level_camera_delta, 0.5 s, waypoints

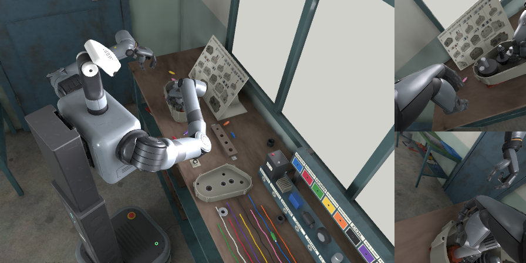R -63 1213 1254, -10 99 7, -80 -12 58, 0, tips 17 34 107, 25 54 109, 6 45 64, -14 43 57. L -211 1109 1434, 0 100 0, -83 0 -56, 32, tips 17 -23 124, 26 -71 125, 6 -71 125, -13 -40 67. Base. Camera 1303, 4 75 66, 100 -5 0

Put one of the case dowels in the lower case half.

R501504500500500500501t501502499i500498499m500500500r500499501 L500501501500500500501t500500500i500500500m500500500r500500500 B500500500
